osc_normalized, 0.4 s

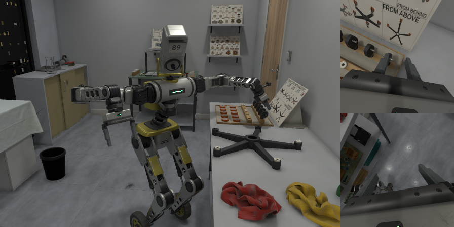R 317 -470 184, 38 0 -93, 0 -100 0, 110. L 314 619 134, 20 57 -80, 85 -50 -14, 44. Base. Camera 1245 -947 634, -75 59 -31, 62 79 0

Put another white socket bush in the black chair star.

[0.000, 0.000, 0.000, 0.000, 0.000, 0.000, -1.00, -0.616, 0.335, 0.006, 0.101, -0.082, 0.671, 0.20, 0.000, 0.000, 0.000]
